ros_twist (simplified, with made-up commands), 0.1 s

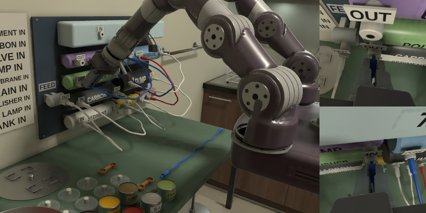R 671 -103 1196, 62 -18 -77, -1 -98 22, 11. L 672 89 1119, 64 12 -76, -1 -99 -17, 11. Base. Camera -67 844 1398, 48 -81 -32, -85 -53 6

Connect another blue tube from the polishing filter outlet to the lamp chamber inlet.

right_twist: {linear: {x: 0.000, y: 0.000, z: 0.000}, angular: {x: 0.00, y: 0.00, z: 0.00}}
right_gripper: {position: 0.000}
left_twist: {linear: {x: 0.000, y: 0.000, z: 0.000}, angular: {x: 0.00, y: 0.00, z: 0.00}}
left_gripper: {position: 0.000}
cmd_vel: {linear: {x: 0.000, y: 0.000}, angular: {z: 0.00}}
